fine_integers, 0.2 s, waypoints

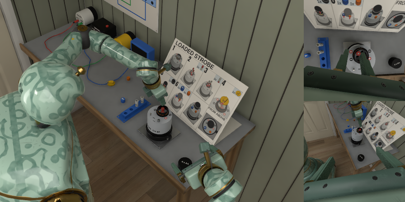R 459 -114 326, 4 85 -53, 96 12 26, 110. L 520 280 171, 32 7 -95, 16 -99 -2, 30. Base. Camera 127 -622 1186, 25 64 -72, 94 -35 1
45933,-11415,32564,-14253,-18634,-10755,11000,51978,27986,17081,-30435,-2389,-5038,3016,0,0,0

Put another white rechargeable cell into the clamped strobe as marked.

45896,-11362,32574,-14257,-18643,-10756,11000,50317,31472,16325,-30347,-2928,-5136,3016,-4,4,0
